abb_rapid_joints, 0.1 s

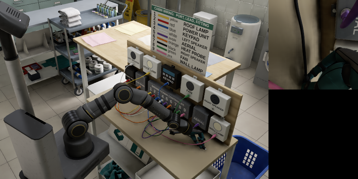R joints 27 60 -24 76 40 -4 -68, 481 -477 14, -21 -64 -74, 95 -31 0, 1, tips 13 30 105, 14 49 106, 5 37 55. Torso joints 574. Base. Camera -547 -762 1054, 68 48 -56, 57 -82 -1
MoveAbsJ [27.2,60.1,-24.3,75.8,40.0,-3.8,-68.1], vmax, fine, tool0;
g_MoveTo 1.0;
Set_thumb [12.5,29.5,105.2];
Set_index [14.1,49.2,106.4];
Set_middle [5.3,37.1,54.5];
Set_torso [574.2];
Set_base [0.0,0.0,0.0];

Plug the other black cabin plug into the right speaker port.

MoveAbsJ [20.7,62.1,-31.5,74.3,44.2,-0.4,-65.5], vmax, fine, tool0;
g_MoveTo 0.0;
Set_thumb [13.5,39.5,102.4];
Set_index [14.9,39.3,103.6];
Set_middle [5.2,37.0,54.9];
Set_base [0.1,-0.1,0.0];
